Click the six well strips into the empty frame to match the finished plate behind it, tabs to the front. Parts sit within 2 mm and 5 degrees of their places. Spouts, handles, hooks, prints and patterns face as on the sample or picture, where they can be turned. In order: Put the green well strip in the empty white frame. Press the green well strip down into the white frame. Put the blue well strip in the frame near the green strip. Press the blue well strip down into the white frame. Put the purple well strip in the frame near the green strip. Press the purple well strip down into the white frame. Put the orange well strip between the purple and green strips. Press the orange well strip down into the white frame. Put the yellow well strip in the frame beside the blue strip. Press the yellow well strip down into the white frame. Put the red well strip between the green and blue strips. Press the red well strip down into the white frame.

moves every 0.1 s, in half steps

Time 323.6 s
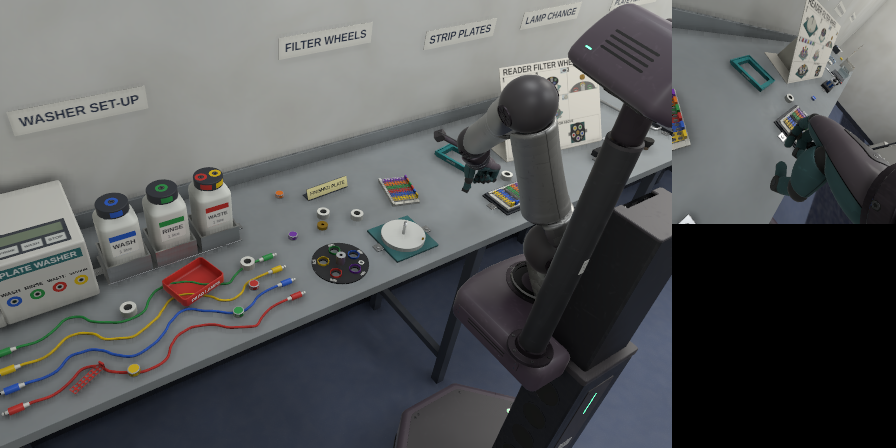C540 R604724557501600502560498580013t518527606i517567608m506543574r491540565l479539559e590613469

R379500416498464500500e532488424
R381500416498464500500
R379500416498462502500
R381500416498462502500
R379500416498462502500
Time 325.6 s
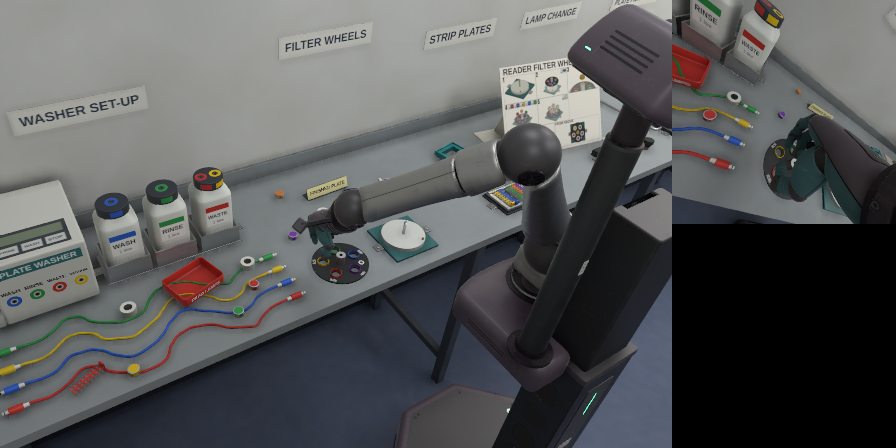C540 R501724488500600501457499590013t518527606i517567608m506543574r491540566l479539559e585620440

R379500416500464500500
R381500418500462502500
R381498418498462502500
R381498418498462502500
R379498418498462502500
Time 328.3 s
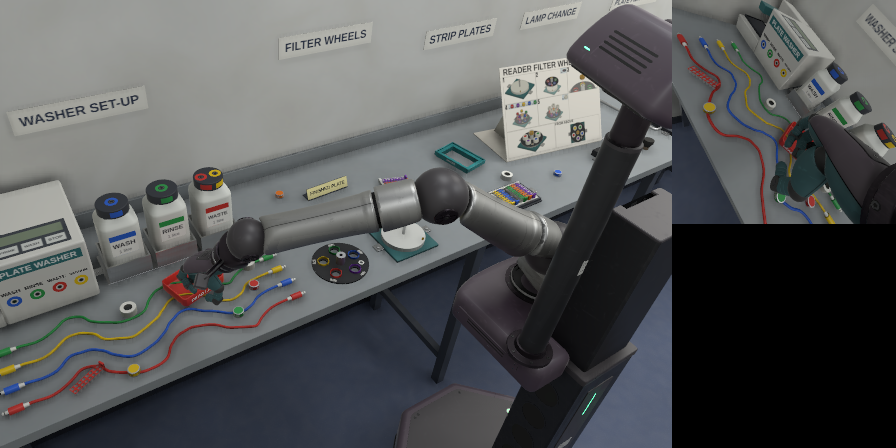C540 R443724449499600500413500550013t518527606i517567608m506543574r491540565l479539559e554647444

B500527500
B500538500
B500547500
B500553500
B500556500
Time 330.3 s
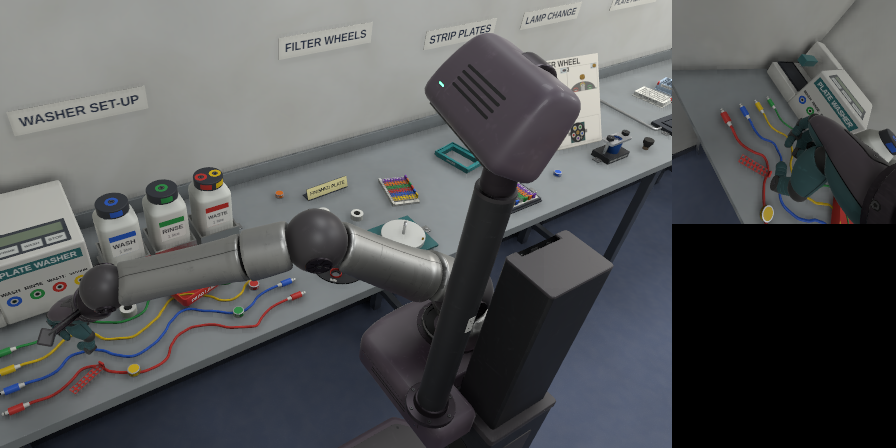C540 R390724416500600500413500550013t518527606i517567608m506543574r491540565l479539559e501647412

R502514500
R502534498
R502564496
R502586494500502500500
R504596496
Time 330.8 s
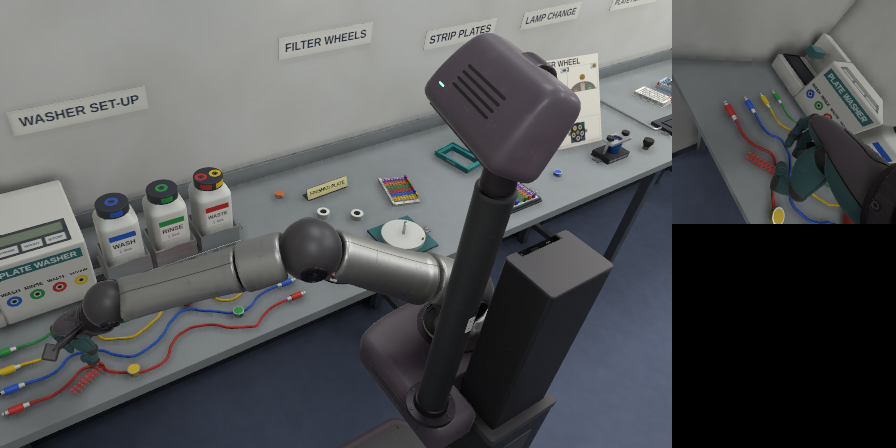C540 R390735415500600500413500550013t518527606i517567608m506543574r491540565l479539559e499651410

R502594498
R502578500
R502560500
R504542500
R504530500
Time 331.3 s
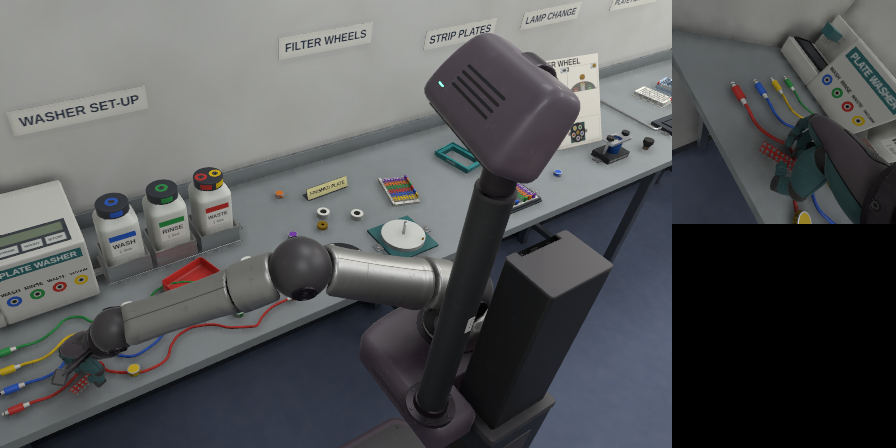C540 R390750415500600500414500550013t518527606i517567608m506543574r491540566l479539559e496658408

hold
R502506500
hold
hold
Rt500504500i501495500
hold
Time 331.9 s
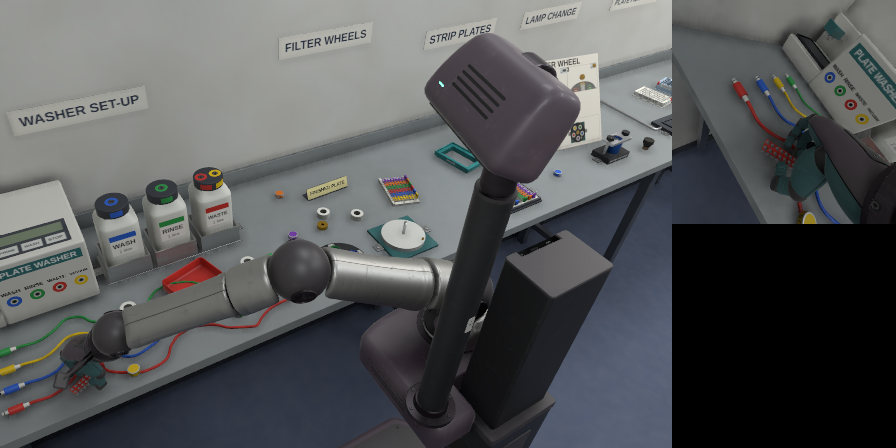C540 R390751415500600500414500550011t518528607i517566608m506543574r491540565l479539559e495660408

Ri501495500
Rt500502500i500495500
Rt500502500i500495500
Rt500502500i500495500
Rt500499499i500498499
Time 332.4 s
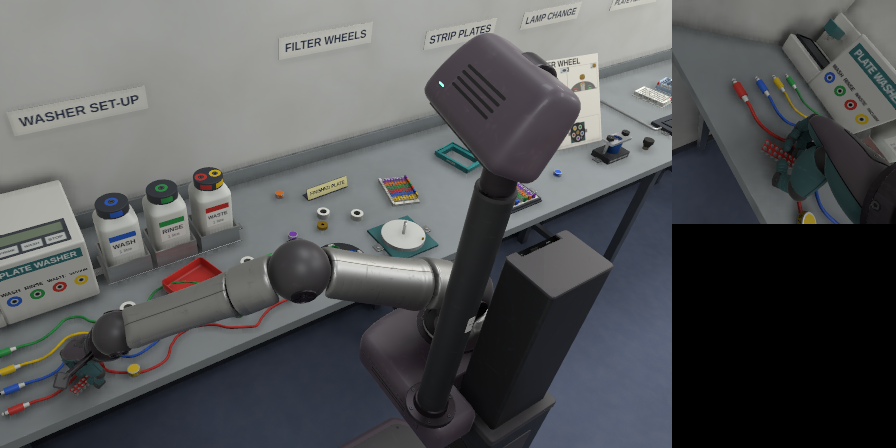C540 R390751415500600500414500550005t517532607i518560609m506543574r491540565l479539559e495660408

Rt500502498i501497497m500500498r499500499l500500499
Rt501505497i501495496m500500497r500500497l500500497
Rt501506497m500500497r500500497
R502488500t500506497i501493497m500500497r500500497l501500497
R502472500m500500497r500500497
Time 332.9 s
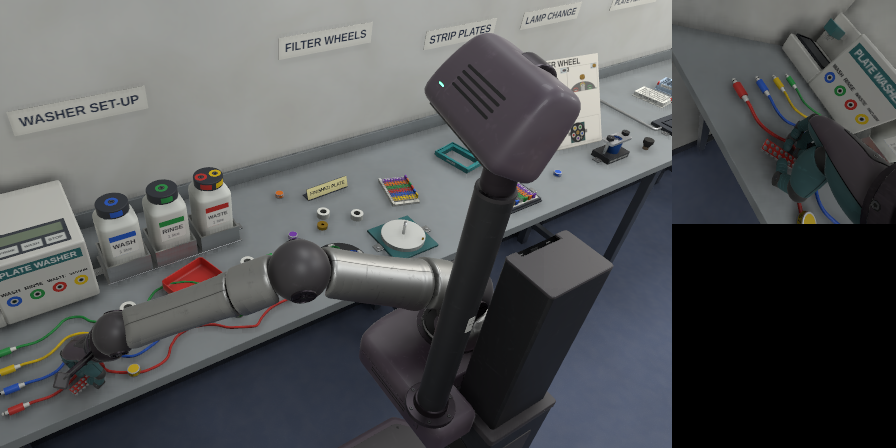C540 R390751415500600500414500550005t518532607i518560608m506543571r490540562l479539556e495660408

R504442500m500500497l501501498
R506412502m500500497r500500497l500500498
R521392517500504500500
R544388540500510500500m500500497r500501497l500500498
R570402564500518500500
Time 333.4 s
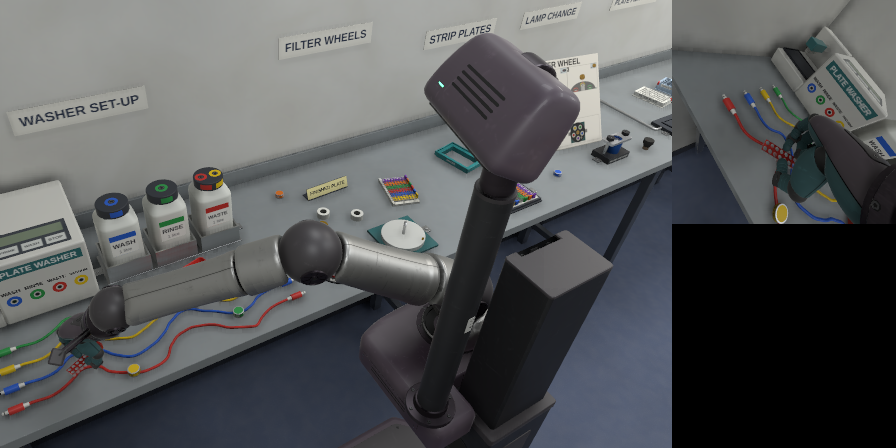C540 R392734417500600500415500552004t518532607i518560608m506543566r491540558l479540553e500649410

R590426581500524500500m500500497
R603454593500526498500m500501498r499501499l500501499
R609474598500528498500
R612486602500528498500
R612492602502528500500m500501499r500501499l500501499
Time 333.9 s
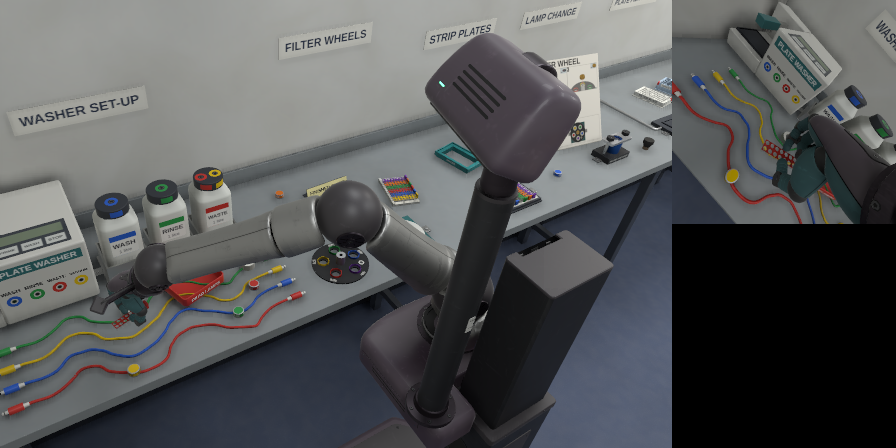C540 R410724434500600500424500565005t518532607i518560608m506544563r490542557l479541552e514631412

R612496602502528500500
R611498600502528500500
R613498600500528500500
R615498600500528500500
R615498598500528498500
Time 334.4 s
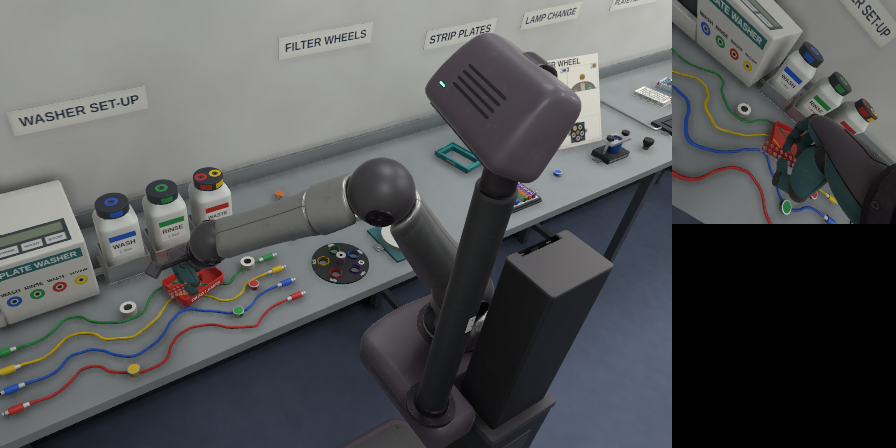C540 R436724458499600500441500580005t518532607i518560608m506545562r490542556l478542551e525622414

R615498596500528498500
R615500596500528498500
R617500594500528500500
R619500594500530500500
R621498592500530500500
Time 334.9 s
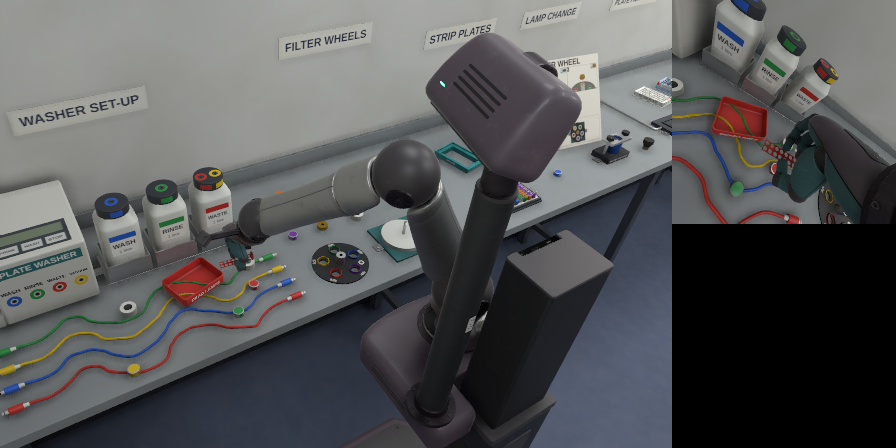C540 R460724478499600500458500591005t518532607i518560608m506545562r490542556l478542551e533617417

R621498592502530500500
R621498590502528498500
R621498588500528498500
R623498588500528500500
R623500588500528500500
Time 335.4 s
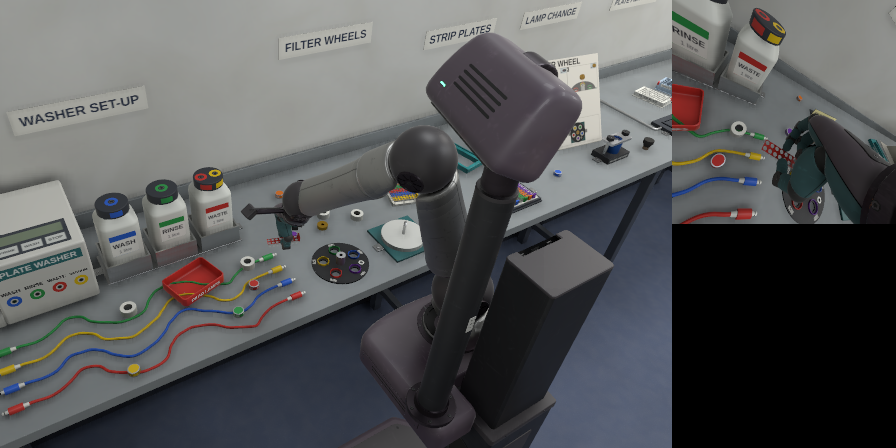C540 R485724497500600500478500598005t518532607i518560608m506545562r490542556l478542551e539613422

R625500585500530500500
R625500585500530498500
R625498583500530500500
R627498583502528500500
R627500581502528500500
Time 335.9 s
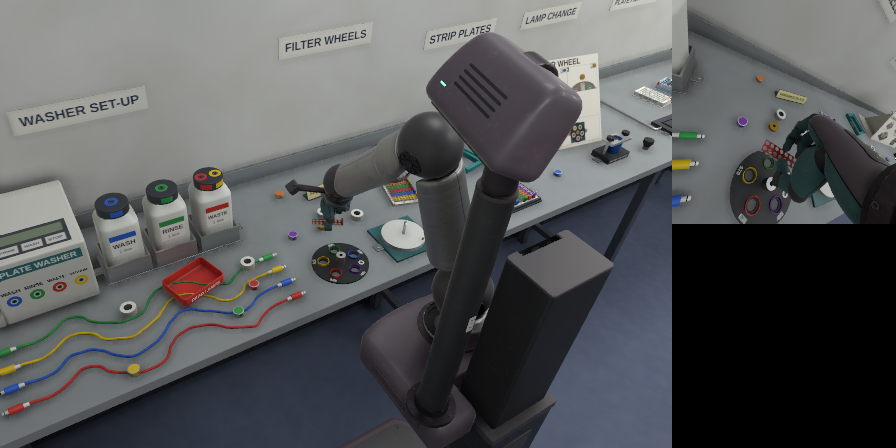C540 R510724515499600500499500600005t518532607i518560608m506545562r490542556l478542551e542611429

R628500579502528500500
R628498579500528500500
R630498577500530500500
R630498577500530500500
R630500575502528498500
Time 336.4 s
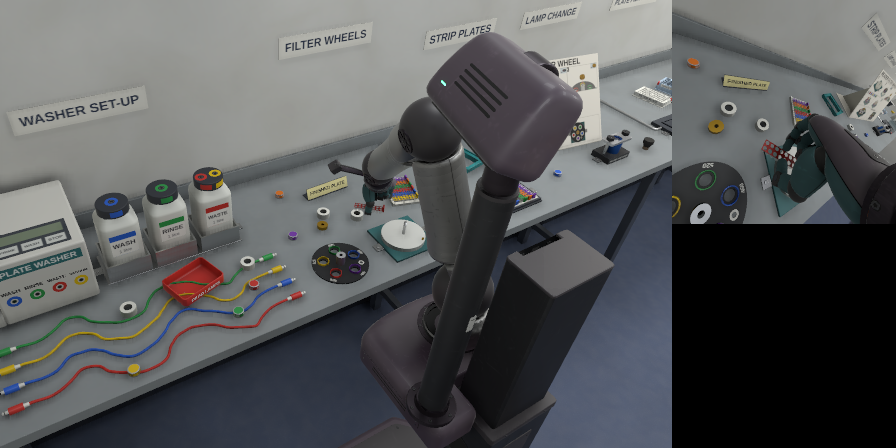C540 R537724531499600500520500598005t518532607i518560608m506545562r490542556l478542551e543611440

R632500573502528498500
R632500573500528500500
R634498571500530500500
R634498571500530500500
R636498569502530500500
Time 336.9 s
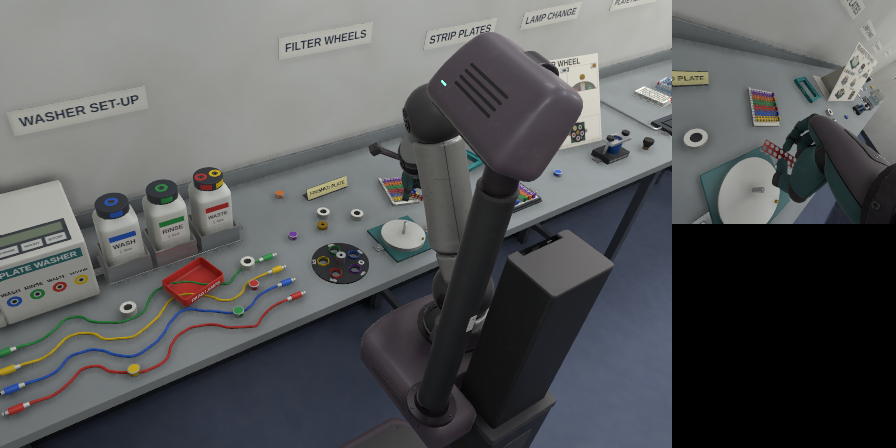C540 R564724547500600500540500592005t518532607i518560608m506545562r490542556l478542551e547613456

R636500567502528500500
R636498567502528500500
R638498565500528500500
R638498563500530500500
R637500561500530500500
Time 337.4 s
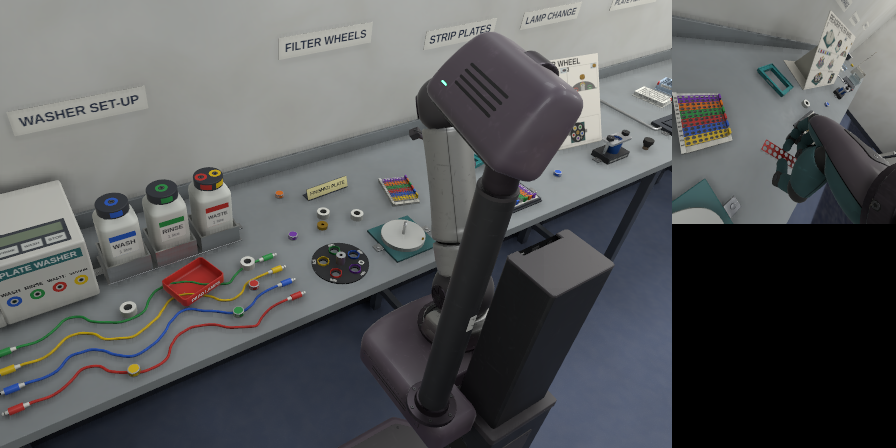C540 R593724561500600500558501581005t518532607i518560608m506545562r490542556l478542551e555617472

R637500561502528500500
R637500559502528498500
R637500557502528500500
R635504557500528500500
R637510559500528500500e564558575
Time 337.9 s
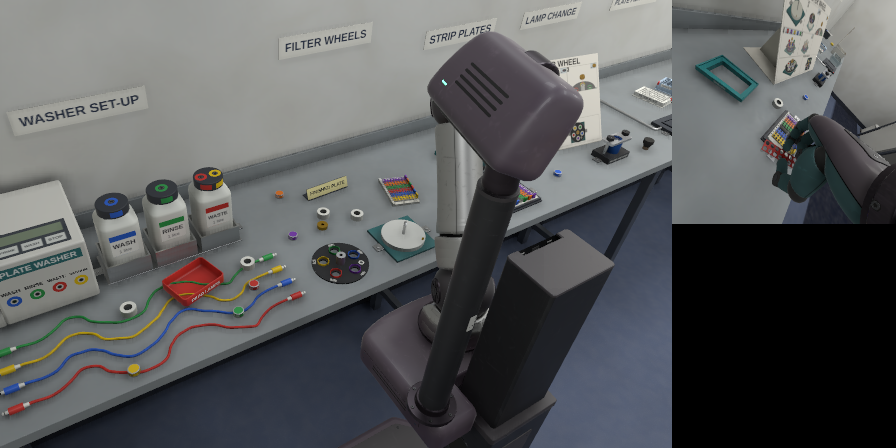C540 R621724574499600500573500568005t518532607i518560608m506545562r490542556l478542551e565626488

R633524557500528498500e566570577
R629540555502526498500e566582577
R607564544502522498500
R574584528502516500500
R537590514
